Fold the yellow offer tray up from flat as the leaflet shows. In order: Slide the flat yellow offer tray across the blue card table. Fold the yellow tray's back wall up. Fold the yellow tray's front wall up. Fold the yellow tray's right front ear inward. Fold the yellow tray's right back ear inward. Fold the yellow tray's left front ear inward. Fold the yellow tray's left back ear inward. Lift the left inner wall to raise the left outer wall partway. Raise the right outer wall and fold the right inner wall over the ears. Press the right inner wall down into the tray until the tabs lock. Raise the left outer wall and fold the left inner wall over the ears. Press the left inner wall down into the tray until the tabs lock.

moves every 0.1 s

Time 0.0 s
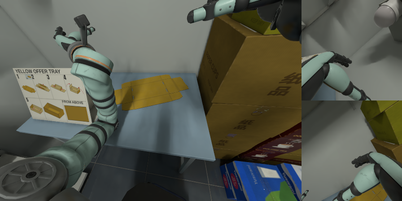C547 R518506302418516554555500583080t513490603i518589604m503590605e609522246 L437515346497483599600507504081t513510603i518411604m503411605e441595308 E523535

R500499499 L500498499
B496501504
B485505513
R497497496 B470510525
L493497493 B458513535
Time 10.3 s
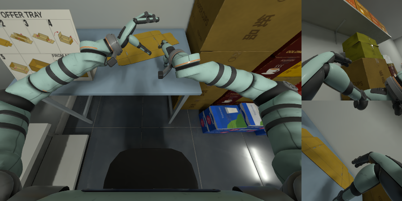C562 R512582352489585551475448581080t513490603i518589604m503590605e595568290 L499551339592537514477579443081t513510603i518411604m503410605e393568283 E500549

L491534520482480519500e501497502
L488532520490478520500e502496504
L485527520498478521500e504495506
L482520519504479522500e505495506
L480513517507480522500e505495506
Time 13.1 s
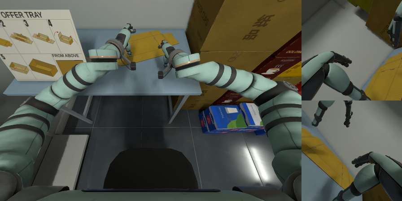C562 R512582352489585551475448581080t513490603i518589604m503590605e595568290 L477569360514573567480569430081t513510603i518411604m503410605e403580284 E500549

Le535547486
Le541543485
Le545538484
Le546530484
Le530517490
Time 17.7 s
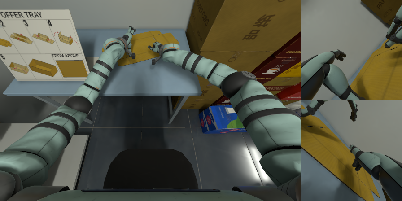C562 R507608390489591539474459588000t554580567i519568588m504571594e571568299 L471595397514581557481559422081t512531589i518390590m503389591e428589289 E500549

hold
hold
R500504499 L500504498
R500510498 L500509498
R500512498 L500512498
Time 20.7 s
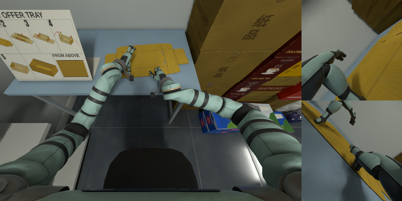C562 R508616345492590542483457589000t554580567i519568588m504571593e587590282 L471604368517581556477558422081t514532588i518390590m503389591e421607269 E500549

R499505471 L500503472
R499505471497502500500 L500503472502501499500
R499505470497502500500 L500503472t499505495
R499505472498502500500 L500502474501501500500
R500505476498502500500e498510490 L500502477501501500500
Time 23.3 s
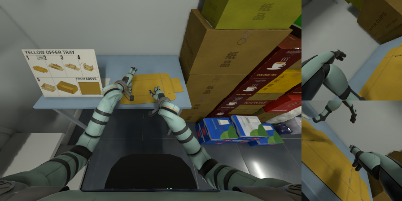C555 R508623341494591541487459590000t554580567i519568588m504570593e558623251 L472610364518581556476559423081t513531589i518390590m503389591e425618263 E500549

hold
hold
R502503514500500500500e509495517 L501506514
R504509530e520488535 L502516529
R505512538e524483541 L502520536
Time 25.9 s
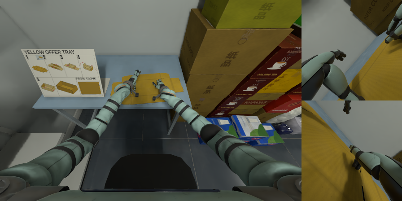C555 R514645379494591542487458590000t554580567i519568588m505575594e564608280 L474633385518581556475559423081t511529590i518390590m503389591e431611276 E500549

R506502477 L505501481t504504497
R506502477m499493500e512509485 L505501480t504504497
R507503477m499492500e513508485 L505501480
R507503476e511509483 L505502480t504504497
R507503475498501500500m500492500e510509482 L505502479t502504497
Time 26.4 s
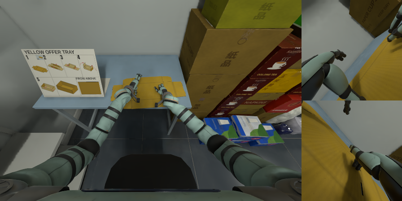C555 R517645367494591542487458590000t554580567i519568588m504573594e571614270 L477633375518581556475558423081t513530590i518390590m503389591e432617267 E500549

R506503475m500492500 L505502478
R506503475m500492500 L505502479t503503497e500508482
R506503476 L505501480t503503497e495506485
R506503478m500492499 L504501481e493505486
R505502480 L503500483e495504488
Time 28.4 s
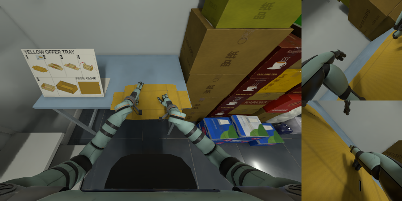C555 R522645344494591541488459590000t554580567i519568588m504572594e579620251 L481632356518581556475559423081t513531589i518390590m503389591e426621253 E500549

R501501494 L500500496t500502498
L500499497
hold
hold
R500501497m500495499
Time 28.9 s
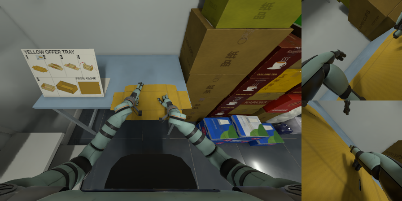C555 R522645343494591541488459590000t554580567i519568588m504571594e579620250 L481632355518581556475559423081t512531589i518390590m503389591e426622252 E500549

R501501495 L500500498
R501501494 L501500497
R501501494 L501500497
R500501495m499496500 L500499497t501503496
R500500496m499497501
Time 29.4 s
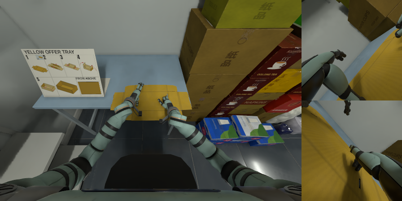C555 R522645341494591541488459590000t554580567i519568588m504569593e579621248 L481632354518581556475559423081t512531589i518390590m503389591e426622251 E500549

Lt500503496
R501501498m500498501
R501501498 Lt501502497
Rm500499501 Lt502502498
R500499500 L500497497
R499488507497499502500 L501488489499501500500t501502498
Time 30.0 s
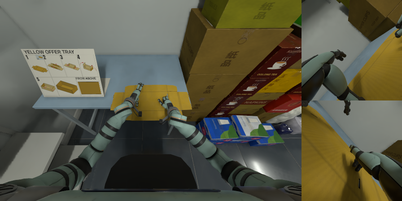C555 R522645340494591541488459590000t554580567i519568588m504569593e579621248 L481632354518581556476559423081t513531588i518390590m503389591e426622251 E500549

R497478516494499505500 L501479479499502500500t500502499
R495480527491499508500m500501500 L501484468498503501500t500501500
R493489535489499510500m500502499e496485542 L500496459497504501500t499500501
R492493539488498511500 L501508460498503501500
R493494540488498511500 L501515468498503501500
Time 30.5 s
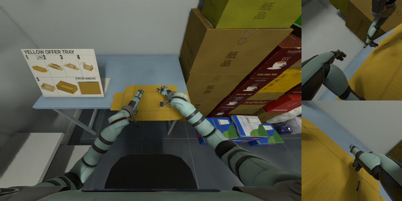C555 R518638358477595521490476597000t554580567i519568588m504570593e577614266 L481629335520583552470555422081t513532589i518390590m503389591e422623239 E500549

R494494540488499511500 L501511482
R494494541489499512500 L500504494
R493494542489499512500 L500504499
R494495540489499511500 L500506500
R496504533491499509500 L500507499
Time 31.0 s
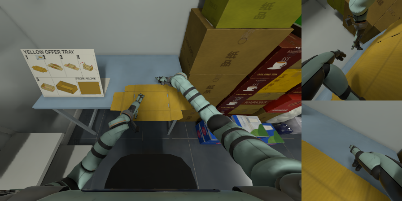C555 R514636379458591500491496599000t554580567i519568588m504570593e570600288 L481634332520584551469555422081t513531589i518390590m503389591e421623234 E500549

R497513524493499507500 L500508498
R498510512 L500508498
R500503501 L500507499
R501499490 L500504499
R501498481
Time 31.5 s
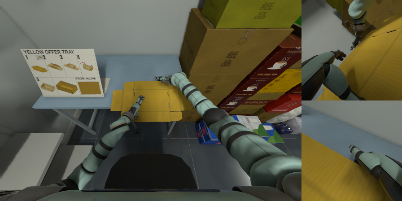C555 R513640381454588496490500600000t554580567i519568588m504570593e565595293 L481638332520584551469555422081t512531589i518390590m503389591e421623233 E500549

R501499477
R500499478
R500499486
hold
hold
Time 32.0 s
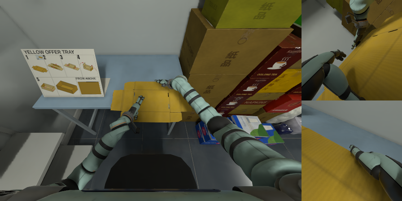C555 R513640374454589496491500600000t554580567i519568588m504570593e570601287 L481638332520584551469554422081t512531589i518390590m503389591e421623233 E500549

Rm501500500 Lt501499500
hold
hold
L502478503502499499500
L505460510503499499500e504500519
L511467525503499499500e510499533
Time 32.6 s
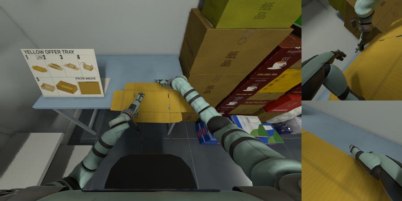C555 R513640374454588496490500600000t554580567i519568588m504570593e570601287 L482629334521583553470556423081t513531589i518390590m503389591e422623237 E500549

L516482539503499499500t499501500e516497541
L519489545503499499500e513492548
L520492546503499499500e512488548
L520494545504499499500e510484548
R500498498 L518498542504499499500e507482545
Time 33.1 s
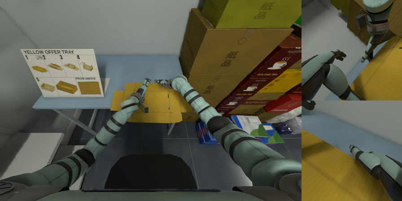C555 R513640374454588496490500600000t554580567i519568588m505570593e570601287 L491624355521580557473560425081t512531589i518390590m503389591e429619261 E500549

L511511528503499499500e508489526
L504524513502499499500e511499504
L501523504502499499500e510503496
R500497497 L500517500
R499492493504500499500 L499512499
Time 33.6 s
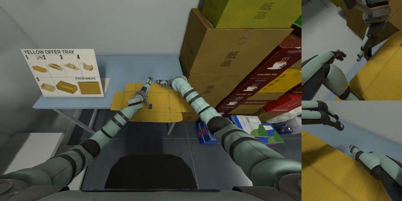C555 R513640374454589495490500600000t554580567i519568589m505570593e570601287 L496632367521577560475563427081t511531589i518390590m503389591e433616267 E500549

R499486488509500498500i501499499 Lt501500500
R500484482511499497500 Lt502501500
R499484477511499497500 Lt503501499
R498489472510499498500i501495498 Lt504501499
R499495470510499498500 L497506501
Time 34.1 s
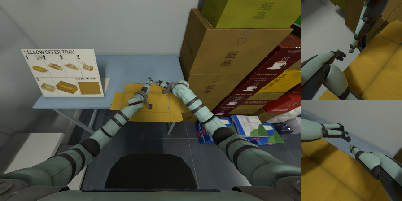C555 R513634365458590511489483598000t554580567i519571589m505570593e576609276 L496632367520579558474561425081t510531589i518390590m503389591e432616268 E500549

R499503470510499497500i500494498 Lt505501499
R499509473509499497500i500494498 Lt505501500
R499508483505499498500i500494499
Ri500494499 Lt505502500
hold
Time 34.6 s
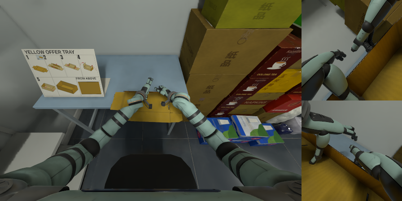C555 R514636355461589522488471595000t554580567i520568587m505570593e578615265 L496632367520579558474561426081t512531589i518390590m503389591e432616269 E500549

hold
hold
R500500502501499499500i499495500
R501496521503498494500 L498506501505499498500t505502498
R503492540506496489500
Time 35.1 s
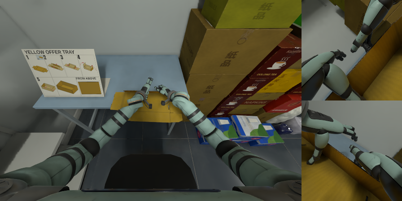C555 R513636357462590523486470594000t554580567i519566587m505570593e578613269 L496632367520579558473561426081t512531590i518390590m503389591e432616269 E500549

R504491549507495487500i500498500 Lt504502498
R506488547507496486500i500501500 Lt503502498
R511472530508496486500i500503501 Lt504501498
R515459512508496487500i500504501e515480516 L499506500t504501499
R510471502505497491500
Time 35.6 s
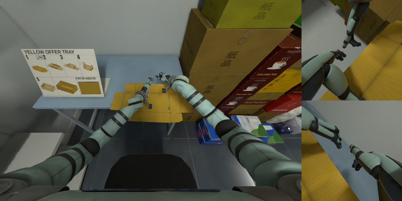C555 R518626377482593533470463588000t554580567i519565588m505570593e579601285 L496632367520579558474561426081t513531589i518390590m503389591e432616268 E500549

R504490500
L498506501
hold
Lt505502498
Lt505502498
R500500501
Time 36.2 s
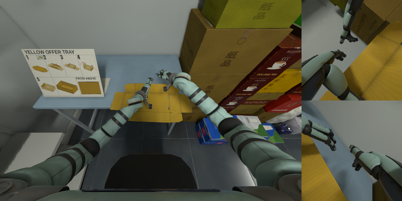C555 R520621378487593535467462586000t554580567i519567588m505570593e580600286 L496632367520579558473562426081t512531588i518390590m503389591e432616269 E500549

R500500502 Lt505502499
Lt506502499
hold
Lt506502499
R500500500
Rt502498501i500502501
Rt514480511i500512505m499506502
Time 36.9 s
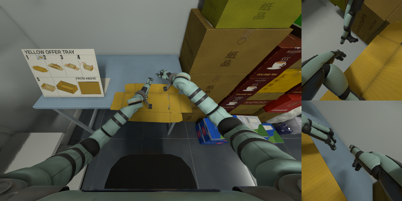C555 R520622378487593535467463586000t555580567i519567589m505570593e580599286 L496632367520579558473562426081t513531589i518390590m503389591e432616269 E500549

Rt512449525i499527506m499517502
Rt489421530i499534502m499532500
Rt453411516i499529497m500529499
Rt449435502m500522495
Rt464464492i500508497m500512496
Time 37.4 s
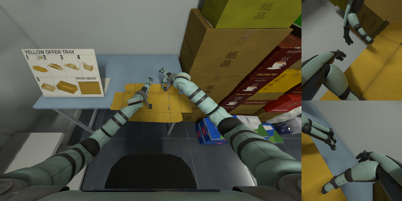C555 R520622378487593535467462586080t540494600i518605592m504602595e580599286 L496632367520579558473562426081t513531589i518390590m503389591e432616269 E500549

Rt484483491i500504498
Rt493492494
Rt498495496m500501499
hold
R500499498t498500499 L499505500503500498500
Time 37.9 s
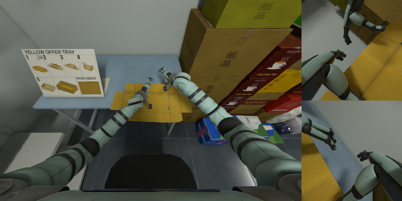C555 R520622378487593535467462586080t514469590i518610590m504611591e580599286 L496632367520579558473562426081t513531589i518390590m503389591e432616269 E500549

R508494482501499501500t498500500 L502498500501505499500t506502499
R517488464501498501500 L504490499499510500500
R521486455501497501500 L505488491498513501500
R522485452502497501500 L503493482496514502500t498500500
R521485451502497501500t500500499 L499503481496513502500t495499500
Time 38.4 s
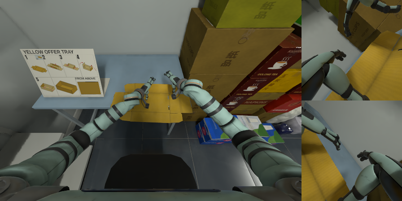C555 R528616360484591537464460584080t512469589i518610590m504611591e593603272 L498629363528583549458556429081t518532589i518390590m503389591e420609275 E500549

R520486452501497501500 L498511484496510501500
R518490452501497501500 L499514490497506501500
R514495450501497501500 L500514496
R506502450502497501500 L499509499t499500500
R498509450502497501500
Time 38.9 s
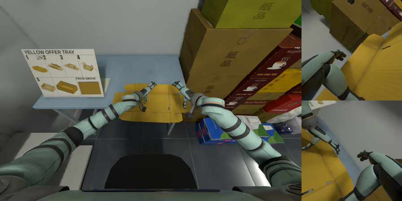C555 R537613334481590540461455580080t513469589i518610590m504611591e607604251 L498634359530585542450552431081t512531588i518390590m503389591e415606278 E500549

R492515452501497501500 L498507500
R488519453501496501500 Lt501501500
R486520453501496501500
R486519453501497501500
R486520454502497501500e491501450 Lt501501500
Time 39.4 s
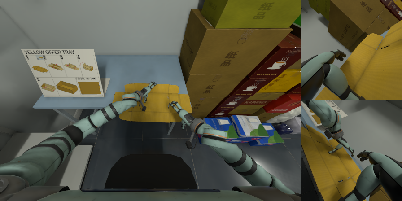C555 R532621310477588541457453577080t513469589i518610590m504611591e606608224 L498634359530586541450551430081t512531589i518390590m503389591e415605279 E500549

R485522456502497501500e490498452
R481529466502496501500
R477537478502494502500 Lt500501499
R474542491502492502500
R473544501502492502500
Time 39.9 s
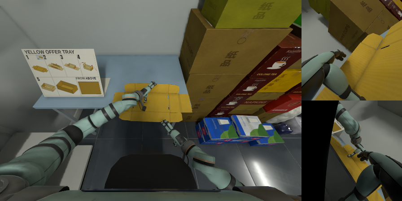C555 R522638293471585543453448571080t513469589i518610590m504611591e598610207 L498634359529586541450550430081t512530590i518390590m503389591e415605280 E500549

R473545506503492503500 Lt500502499
R474543509503492503500 Lt501502498
R477532522501494501500
R481517535500497500500 Lt501502498
R489494527499499499500
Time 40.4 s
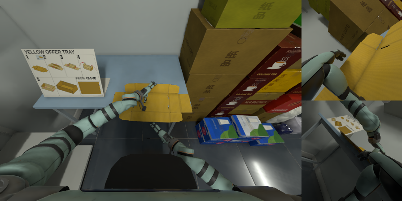C555 R507660301462582543446443561080t513469589i518610590m504610591e588619220 L498634359529586541450551430081t512530589i518390590m503389591e416605279 E500549

R496474511498501498500 Lt501503499
R500464506497502498500
R500463509496502498500m498502499 Lt502503499
R500467516496501498500m498504498 Lt501502498
R501472522497501498500m498505497 Lt503503498
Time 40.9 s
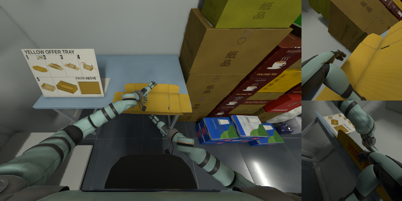C555 R506646306466585540445447565080t513469589i518610590m504607593e592618231 L498634359529586541450550430081t512531590i518390590m503389591e415605279 E500549

R501479527498502498500e504495534 Lt502502498
R501485531497502498500m497507495e502495536
R502494532497502498500m497509495e499495533 Lt501502497
R502503531497502498500m496510494e497496528 Lt500502497
R502503521m495508495 Lt501502497
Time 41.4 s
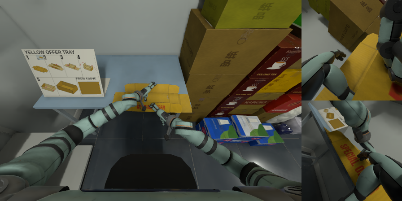C555 R507641322471589536444454569080t513469589i518610590m505612590e592615248 L498635359529586541450551430081t512531588i518390590m503389591e416605279 E500549

R501501509499501499500
Rm496501500 Lt503502498
Lt503503498
Rm497498502 Lt504503498
R500499499m497497503
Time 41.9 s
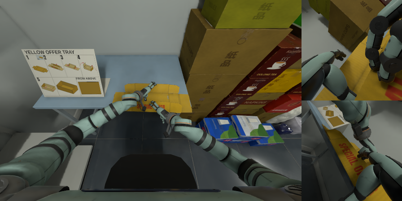C555 R507641324471589536444454569080t513469589i518610590m503616587e592615250 L498635359530586541450551430081t513531588i518390590m503389591e416605279 E500549

R499496487500502500500m497496503
R498492472500504500500m498495504
R502492464500505501500m499495504 Lt503503498
R507494464501504501500m500496503 Lt503503499
R512495466501504500500m501497502
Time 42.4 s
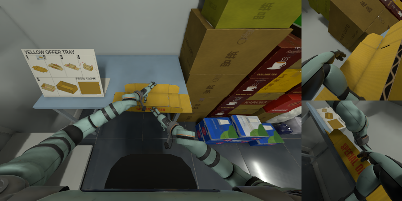C555 R508638310472588539449452571080t512469589i518610590m501611592e591618233 L498634359530586541449551430081t514531588i518390590m503389591e416605279 E500549

R515495468501504501500m502499500
R510496479m502500499 Lt502503499
Rm502501499
Rm501501499 Lt501502499
Lt502502498
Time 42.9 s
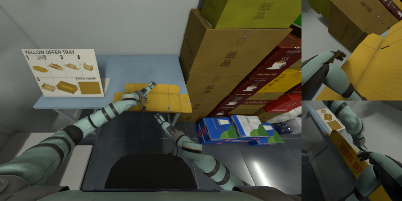C555 R512637302473587541452451573080t513469589i518610590m503610591e593617222 L498634359530586541449550430081t513532589i518390590m503389591e415605280 E500549

R501499502500501500500 Lt504502498
R512496514501504500500 Lt506502497
R525493529502507500500 Lt503502497
R531491536502509501500
R532490538502510501500 Lt499502497
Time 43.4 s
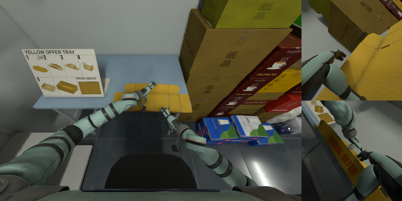C555 R522635312476586545459449576080t513469589i518610590m504610591e595616225 L498634359529586541449550430081t514531589i518390590m503389591e415605279 E500549

R532490537503510501500e508496517
R531491537503509501500e508496518 Lt500502498
R525492540502507501500
R516494543502505500500 Lt503502498
R508493540501503500500
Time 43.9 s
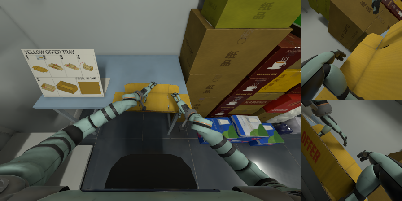C555 R536631335481584551471446579080t513469588i518610590m504610591e598614238 L498634359529586541450551430081t512531588i518390590m503389591e415605279 E500549

R502490535
R493488530
R485487526 Lt504503498
R477487519t500500501
R471488512
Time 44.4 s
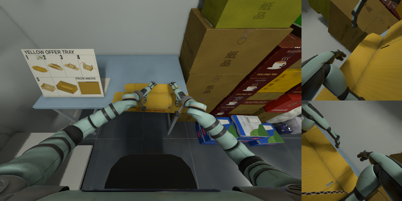C555 R531625350481584551472446579080t512469589i518610590m504610591e593613254 L498634359529586541449550430081t513531588i518390590m503389591e415605279 E500549

R468490503
R466492496t501500500e475509507 Lt503503499
R467498489t501500500e475510500
R470503484t500500499e476511493 Lt502503499
R476507478t501500500e481511485
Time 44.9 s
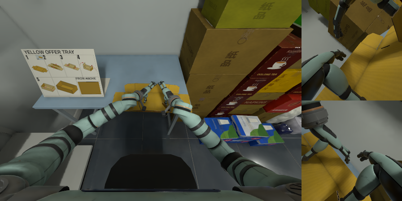C555 R514624347481584551472446579080t512469589i518610590m504610591e580618256 L498634359529586541449550430081t514532589i518390590m503389591e415605279 E500549

R483509475e487510479 Lt503502498
R490506483t502500500e492506485 Lt502502498
R497501496t502500500e498501497
R504487514t503499499e503495515 Lt500502498
R512473530e507488532 Lt501502497
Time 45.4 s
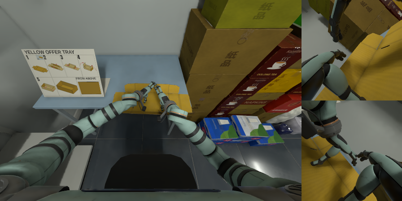C555 R511624343481584551472445579080t513469589i518610590m504610591e577620253 L498634359529586541449550430081t513531589i518390590m503389591e415605279 E500549

R519467535t500499500e513483536
R525467534t499500500e517480533
R529470533e521478530 Lt502502498
R531475534e522476527 Lt501502498
R528485539e517476526
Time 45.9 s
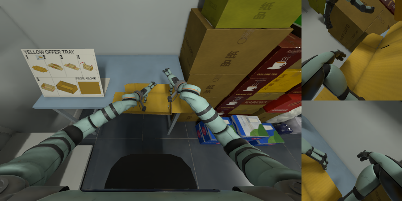C555 R523610360481584551472446579080t513469589i518610590m504610591e586609270 L498634359529586541450550430081t513531588i518390590m503389591e415605279 E500549

R524495545e510476526
R522502547e505476526 Lt503503498
R520505548
R519512545 Lt504503498
R516520539
